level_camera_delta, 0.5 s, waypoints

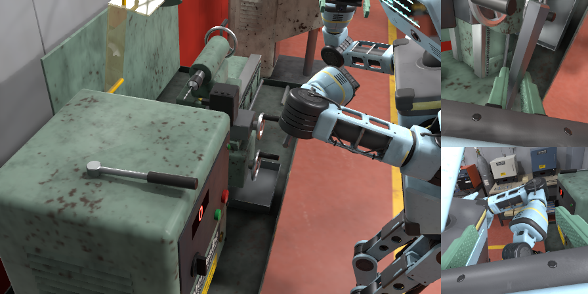R 355 476 1266, -16 13 -98, -99 -4 15, 110. L 236 821 1172, -61 79 2, 76 59 -27, 17. Camera 1874, 1 60 80, 100 -2 0

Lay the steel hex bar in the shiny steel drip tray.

R500500500 L558671555500499499484
